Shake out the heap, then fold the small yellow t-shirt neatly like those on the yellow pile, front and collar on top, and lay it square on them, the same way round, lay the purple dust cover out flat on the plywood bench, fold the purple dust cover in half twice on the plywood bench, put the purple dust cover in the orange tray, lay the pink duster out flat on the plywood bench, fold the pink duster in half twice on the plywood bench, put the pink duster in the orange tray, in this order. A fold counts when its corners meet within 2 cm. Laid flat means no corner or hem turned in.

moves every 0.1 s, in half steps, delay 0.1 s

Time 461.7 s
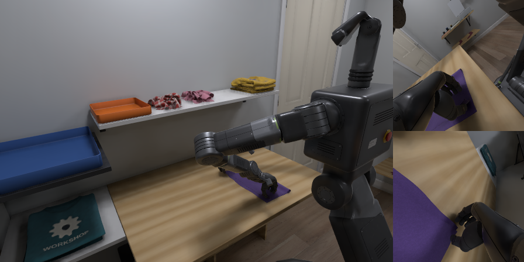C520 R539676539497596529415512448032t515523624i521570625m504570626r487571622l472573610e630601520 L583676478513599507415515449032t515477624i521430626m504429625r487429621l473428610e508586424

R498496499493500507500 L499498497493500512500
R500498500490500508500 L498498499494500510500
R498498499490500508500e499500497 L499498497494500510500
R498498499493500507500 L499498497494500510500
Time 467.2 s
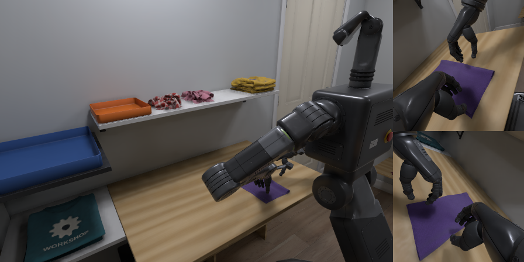C520 R601664503488599492410492543031t515524625i521570625m504570626r487571622l473572610e704618522 L579668478515599504498505400031t515476625i521430625m504430625r488430621l473428610e516602398

R525536443495522501500 L503518502501480498500
R516528458497514501500 L503514502500486500500
R508516479 L503508502
R501506494500502500500 L501504503500498500500
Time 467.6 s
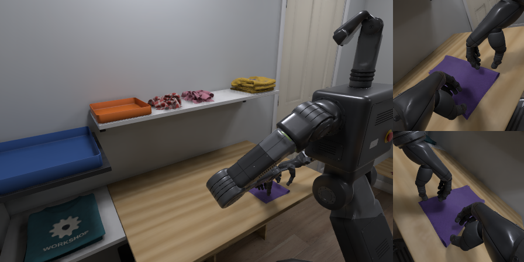C520 R606670492486599491417493555031t515524625i521570625m504570626r487571622l473572610e708625511 L580671478515599507511505401031t515476625i521430625m504430625r488430621l473428610e519607397

R499500502
hold
hold
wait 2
R499502502 L499500502
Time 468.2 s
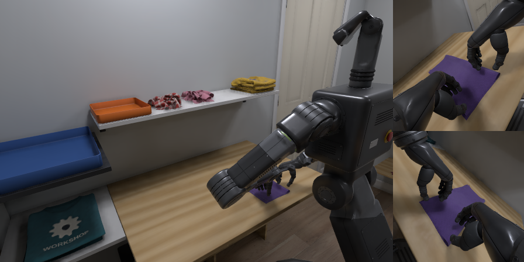C520 R606670492486599491417493556031t515524625i521570625m504570626r487571622l473572610e708626510 L580672478515599507511505401031t515476625i521430625m504430625r488430621l473428610e519608396

L498500503
R499500502
hold
hold
R501508503498504499500 L502506501502498501500
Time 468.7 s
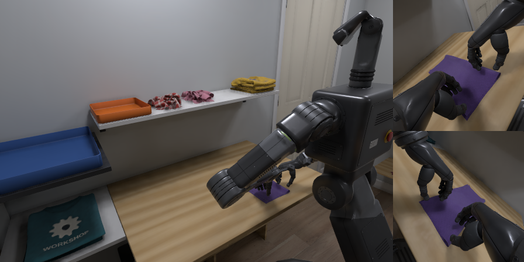C520 R606671492486599491417493556031t515524625i521570625m504570626r487571622l473572610e708626510 L579672479515599507511505401031t515476625i521430625m504430625r488430621l473428610e519607397

R500518504499506497500 L502514501501494503500
R500524504501508498500 L502520501500492504500
R498522503501506498500 L502520504501492503500
R498514503
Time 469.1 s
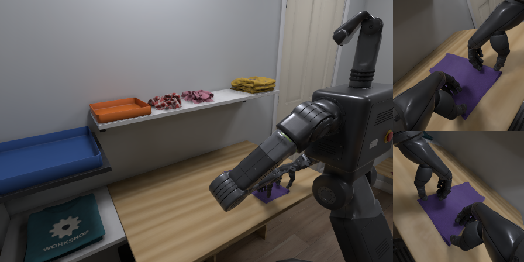C520 R606674492487599492420494559031t515524625i521570625m504570626r487571622l473572610e707627508 L579675479513599508514506401031t515476625i521430625m504430625r488430621l473428610e521610396

R500504504500502500500
hold
hold
R500500500 L500500500
R500504500 L500504500
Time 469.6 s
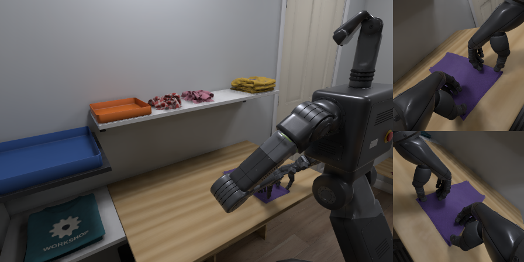C520 R605676493487599492420494560031t515524625i521570625m504570626r487571622l473572610e707628507 L580676479513599509516507401031t515476625i521430625m504430625r488430621l473428610e522611396

R500512500 L500512500
R500518500 L501518503
R502522501 L501520503
R501518503 L499516502
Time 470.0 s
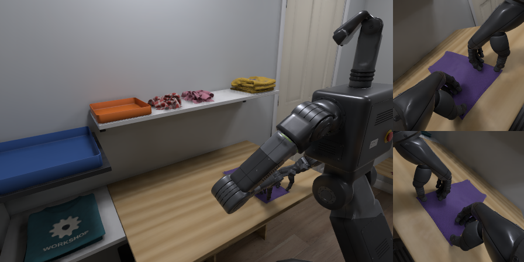C520 R605678493487599492420494560031t515524625i521570625m504570626r487571622l473572610e707628506 L580679479513599509516507401031t515476625i521430625m504430625r488430621l473428610e523612396

R501514503 L498514499499500502500
R501512503 L497510501t501500500
R501510503 L499508502
R500508504 L498506503
